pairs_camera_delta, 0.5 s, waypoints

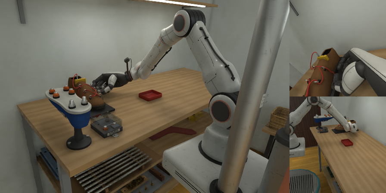R -274 -26 1083, -63 68 -37, -70 -30 65, 6, tips 25 47 155, 25 87 157, 9 62 106, -14 57 94, -30 56 84. Base. Camera 445, 4 -93 -37

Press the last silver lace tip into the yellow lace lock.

position x=-7 y=+11 z=-1 rotation rx=+0.8 ry=+0.6 rz=-0.1 grip=-1 thumb thumb_x=+0 thumb_y=+0 thumb_z=+0 index index_x=+0 index_y=+0 index_z=+0 middle middle_x=+0 middle_y=+0 middle_z=+0 little little_x=+0 little_y=+0 little_z=+0 | base forward=+0 left=+0 turn_left=+0.0
